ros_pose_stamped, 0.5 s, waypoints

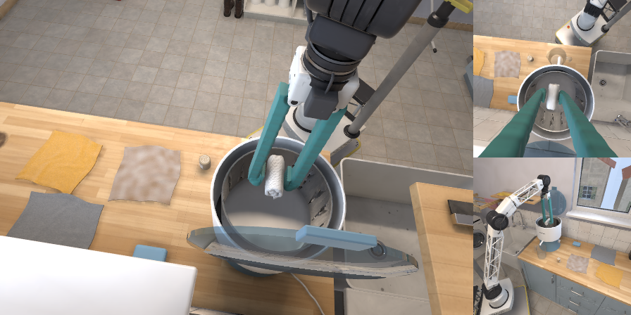R 759 314 379, 5 0 -100, -71 71 -4, 47. Camera 995 444 913, -32 -35 -88, -80 60 5
pose: {position: {x: 0.7595, y: 0.3141, z: 0.3786}, orientation: {x: -0.383, y: 0.923, z: -0.009, w: 0.024}}
gripper: {position: 0.0469}

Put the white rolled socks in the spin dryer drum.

pose: {position: {x: 0.7360, y: 0.3104, z: 0.2707}, orientation: {x: -0.383, y: 0.924, z: 0.002, w: 0.002}}
gripper: {position: 0.0446}
